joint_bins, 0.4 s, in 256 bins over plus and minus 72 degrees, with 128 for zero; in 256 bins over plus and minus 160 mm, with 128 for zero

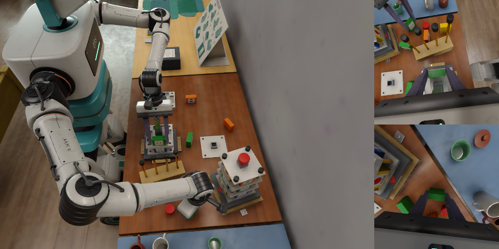R joints 92 66 -121 86 -81 63 -119, 424 -427 38, -8 8 -99, -70 -71 0, 51. L joints 80 2 -99 101 -106 61 12, 317 -165 116, 0 -39 -92, -100 0 0, 57. Torso joints 386. Base. Camera 391 -721 931, 5 61 -79, 100 -9 -1

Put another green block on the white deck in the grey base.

129 129 128 129 128 129 128 91 129 128 129 129 129 129 128 130 128 128 128 128
